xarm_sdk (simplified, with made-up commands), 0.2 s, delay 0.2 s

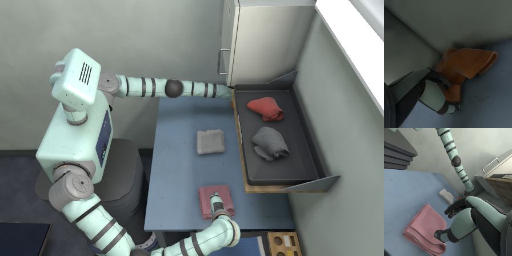R 524 -202 126, -1 27 -96, -4 96 27, 40, tips 13 13 104, 18 65 105, 3 66 105. L 697 430 31, 2 4 -100, -50 -86 -4, 37, tips 12 -14 104, 18 -64 105, 3 -64 105. Base. Camera 464 -589 1072, -2 63 -77, 100 0 -2
right.set_servo_cartesian([524.1, -202.3, 125.6, 164.5, -0.1, -177.4])
right.set_gripper_position(421)
right.move_thumb(12.9, 13.0, 104.3)
right.move_index(17.6, 65.3, 105.2)
right.move_middle(3.4, 65.6, 105.2)
left.set_servo_cartesian([697.0, 430.4, 30.8, -177.6, 0.1, -30.2])
left.set_gripper_position(390)
left.move_thumb(12.3, -14.4, 104.2)
left.move_index(18.2, -64.0, 104.9)
left.move_middle(3.3, -63.9, 105.5)
base.move(0.0, 0.0, 0.0)

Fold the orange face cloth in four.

right.set_servo_cartesian([524.1, -202.3, 125.6, 164.6, -0.1, -177.5])
right.set_gripper_position(424)
right.move_thumb(12.8, 12.7, 104.3)
right.move_index(17.5, 65.9, 105.1)
right.move_middle(3.4, 65.5, 105.2)
left.set_servo_cartesian([686.3, 431.6, 22.7, -177.3, 0.2, -30.2])
left.move_thumb(12.2, -14.2, 104.1)
left.move_index(18.2, -64.2, 105.1)
left.move_middle(3.3, -64.0, 105.1)
base.move(-0.1, 0.0, 0.0)
